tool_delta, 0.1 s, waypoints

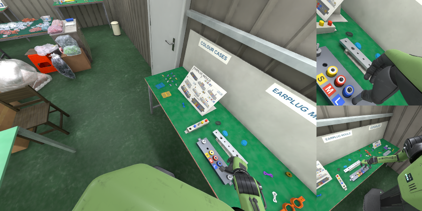R 414 709 78, 4 100 4, 71 -5 70, 23, tips 15 28 124, 24 66 125, 6 66 125, -10 40 66. Base. Camera 832, 0 81 58, 100 0 0

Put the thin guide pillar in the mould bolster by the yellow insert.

R517508499491502485501t500500500i500499500m500500500r500501499 B500500500
